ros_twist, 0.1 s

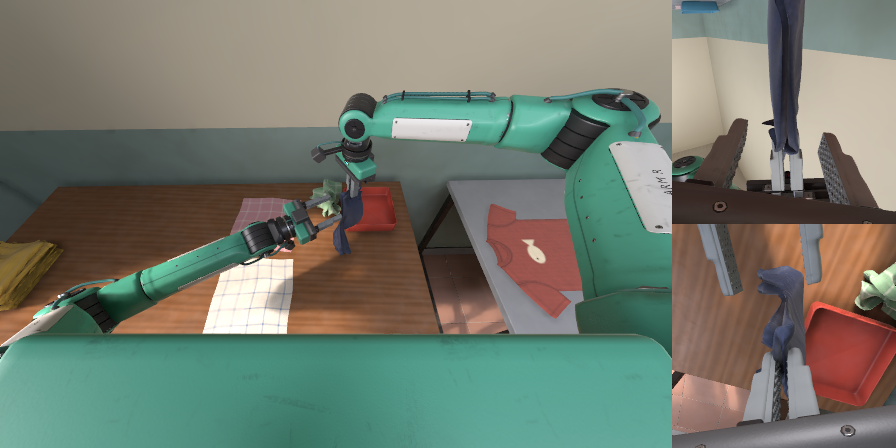R 565 -45 1084, 0 0 -100, 87 49 0, 7. L 533 13 1047, 49 -87 0, 85 48 22, 58. Base. Head 0 54. Camera 129 1 1539, 58 0 -81, 0 -100 0

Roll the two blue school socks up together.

right_twist: {linear: {x: -0.009, y: 0.007, z: 0.000}, angular: {x: 0.00, y: 0.00, z: 0.00}}
right_gripper: {position: 0.008}
left_twist: {linear: {x: 0.000, y: 0.000, z: 0.000}, angular: {x: 0.00, y: 0.00, z: 0.00}}
left_gripper: {position: 0.058}
cmd_vel: {linear: {x: 0.000, y: 0.000}, angular: {z: 0.00}}
head: {pan: 0.00, tilt: 0.00}
